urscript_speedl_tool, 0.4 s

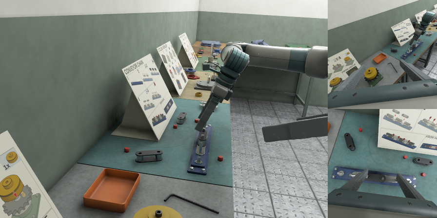R 160 401 1043, -37 92 8, 21 0 98, 106. L 224 183 470, -67 44 60, 71 12 69, 128. Base. Camera 488, 2 32 95, 100 -6 0

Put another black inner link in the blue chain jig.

speedl(in_tool([0.090, 0.195, 0.036, -0.03, -0.04, 0.07]), a=5) # right
rq_move(43) # right
speedl(in_tool([0.001, 0.001, 0.000, 0.00, 0.00, 0.00]), a=5) # left
rq_move(0) # left
set_base([0.000, 0.000, 0.000])
